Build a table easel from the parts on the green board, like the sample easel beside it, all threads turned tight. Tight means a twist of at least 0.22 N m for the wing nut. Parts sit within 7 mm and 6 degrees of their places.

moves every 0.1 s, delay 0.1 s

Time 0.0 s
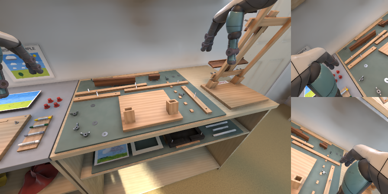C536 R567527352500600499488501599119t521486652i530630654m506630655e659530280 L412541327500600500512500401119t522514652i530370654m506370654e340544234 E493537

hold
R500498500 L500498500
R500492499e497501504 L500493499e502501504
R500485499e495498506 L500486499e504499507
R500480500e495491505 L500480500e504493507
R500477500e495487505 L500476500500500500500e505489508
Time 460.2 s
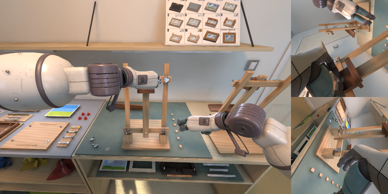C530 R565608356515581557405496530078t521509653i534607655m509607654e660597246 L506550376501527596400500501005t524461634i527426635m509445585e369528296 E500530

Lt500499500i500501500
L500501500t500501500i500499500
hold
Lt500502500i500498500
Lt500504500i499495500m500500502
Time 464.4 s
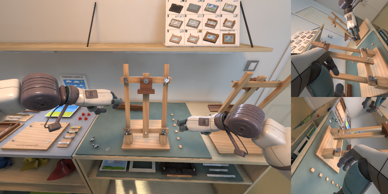C530 R565609357514581557405496530078t521509653i534607655m509607654e660597246 L463580356506583556407525473014t524466633i526418635m508446593e341536256 E500530

L467541503485490498500e496505491
L469541504485489498500e498507495
L470541504485488498500e498509496
L471542505485488498500e499506499
L472544505486488499500e501507503
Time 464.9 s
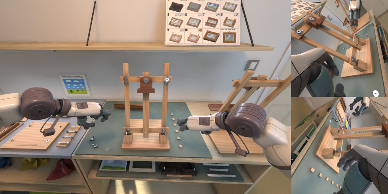C530 R565608356515581557405496530078t521509653i534607655m509607654e660597246 L444604356502596529418518446014t524466633i526418635m508446593e339540251 E500530

L475545506486487500500e502506507
L478547506487487500500e504506511
L483545506488489500500
L488542504490490500500
L494531502493493500500
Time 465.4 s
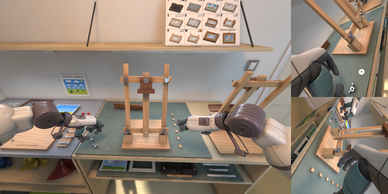C530 R565609356515581557405496530078t521509653i534607655m509607654e660597246 L433627358500600506430504428014t524466633i526418635m508446593e341543255 E500530

L497521501496496500500
L499510500499498501500
L500503500
hold
L501500500500500500500
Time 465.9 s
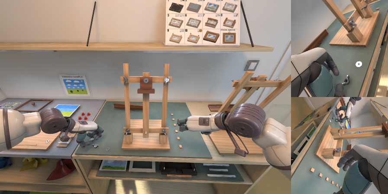C530 R565608356515581557405496530078t521509653i534607655m509607654e660597246 L431637358499600499436499423014t524466633i526418635m508446593e342546258 E500530

L501501500
L505505498
L509509496
L507512496e502501505
L502513499e502502504
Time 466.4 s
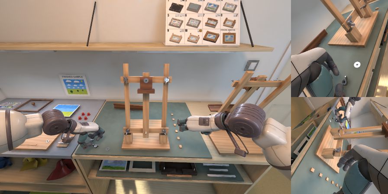C530 R565609356515581557405496530078t521509653i534607655m509607654e660597246 L433639357499600499436499423014t524466633i526418635m508446593e343547260 E500530

L500513500e502502504
L500513500
L500512500
L500507500
L500504500
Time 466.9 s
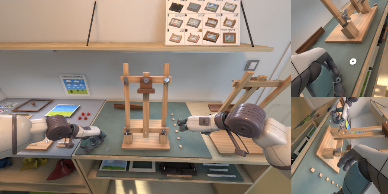C530 R565608356515581557405496530078t521509653i534607655m509607654e660597246 L434646357499600499436499423014t524466633i526418635m508446593e344548262 E500530

hold
Li500499501
hold
Lt500498500i500501501
Lt500495500i500504501
hold
Li501505500
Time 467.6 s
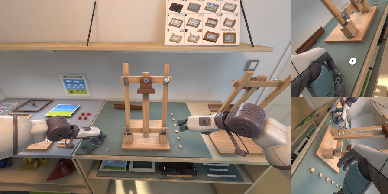C530 R565608356515581557405496530078t521509653i534607655m509607654e660597246 L434646357499600499436499423010t524463633i526419635m508446593e344548262 E500530

Li501505500
L499502499t500499500i501505500
Li500505500
Lt500497500i500505500
Lt499497500i500504500
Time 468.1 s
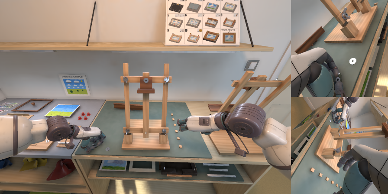C530 R565608356515581557405496530078t521509653i534607655m509607654e660597246 L434646357499600499436499423005t525460633i527426635m508446593e344548262 E500530

Lt500501500i500500501
Lt500499499i500501499m500500498
Lt501498498i501502498m500501496
Lt501496499i501504499
Lm500500496
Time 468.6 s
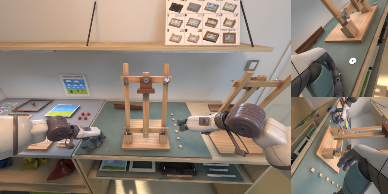C530 R565608356515581557405496530078t521509653i534607655m509607654e660597246 L434646357499600499436499423003t524459633i527427634m508446590e344548262 E500530

Li500503500m500500496
Lt500497499m501500496
Li500503499m501500496
Lm500500496
L500498500
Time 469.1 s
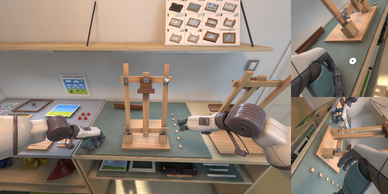C530 R565608356515581557405496530078t521509653i534607655m509607654e660597246 L434646357499600499436499423002t524459633i527428635m509446584e344548262 E500530

L500494500m500499497
L500487500
L501481500501501500500
L505473500504504500500
L511467499507508499500
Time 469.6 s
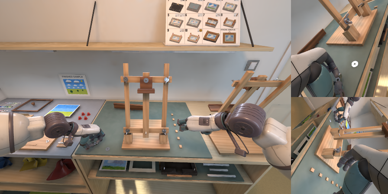C530 R565608356515581557405496530078t521509653i534607655m509607654e660597246 L434640357499600500435500424002t524459633i527428635m509445581e343547260 E500530

L519461499510511499500e497491493
L527458499512512498500e499490497
L531455499513513498500e499490498
L532456498514513498500
L531456498515512498500
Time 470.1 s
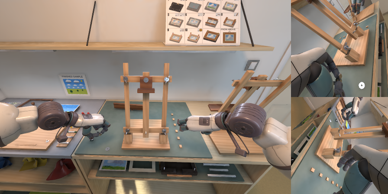C530 R565608356515581557405496530078t521509653i534607655m509607654e660597245 L447617357504598521421516441002t524459633i527428635m509445581e342542257 E500530

L530458497515511498500
L530458496516510498500
L530458495517510497500e499494498
L530458495517508497500
L530458495518507498500
